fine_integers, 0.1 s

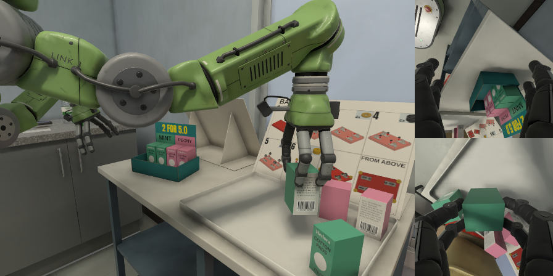R 474 -398 152, 1 0 -100, 70 71 0, 51, tips 18 -34 146, 18 34 146, -18 34 147, -18 -34 146. L 337 299 115, 33 -17 -93, 82 55 19, 126, tips 19 74 147, 18 -74 146, -18 -74 146, -18 74 147. Base. Camera 51 -587 320, 66 72 -23, 73 -68 -1
47386,-39798,15210,11880,29014,-12,5140,1840,-3362,14643,1842,3378,14637,-1842,3362,14652,-1842,-3381,14624,33715,29946,11518,13399,24125,151,12610,1865,7421,14666,1842,-7432,14611,-1842,-7427,14644,-1842,7442,14691,0,0,0

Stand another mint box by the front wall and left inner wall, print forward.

47451,-37437,17920,10269,29579,103,3637,1840,-2414,14462,1842,2018,14359,-1842,2049,14384,-1842,-2158,14368,33710,29973,11508,13396,24123,143,12581,1794,7462,14601,1842,-7481,14678,-1842,-7436,14637,-1842,7451,14684,-5,4,4
